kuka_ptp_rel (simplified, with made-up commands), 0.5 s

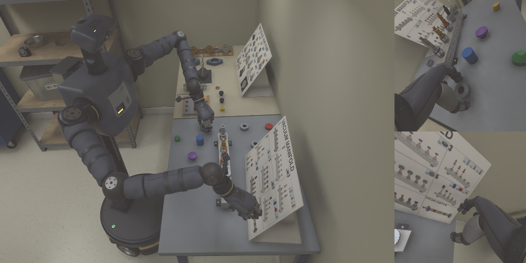R joints 76 34 -66 63 57 -65 25, 739 -263 153, 0 0 -100, 100 3 0, 58, tips 15 11 124, 24 83 125, 6 84 125, -10 40 66, -21 39 60. L joints 77 77 -108 129 47 -34 31, 404 236 19, 0 0 -100, -78 62 0, 58, tips 15 -10 124, 24 -83 126, 7 -83 125, -10 -40 66, -22 -39 60. Torso joints 714. Base. Camera 833 -791 1062, -30 65 -69, 93 35 -7

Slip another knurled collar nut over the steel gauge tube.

R: GRIP(57.9)
L: GRIP(40.2)
L: SET_thumb({thumb_x 0.0, thumb_y -9.6, thumb_z 0.1})
L: SET_index({index_x -0.7, index_y 9.4, index_z 0.0})
L: SET_middle({middle_x 0.0, middle_y 9.3, middle_z 0.1})
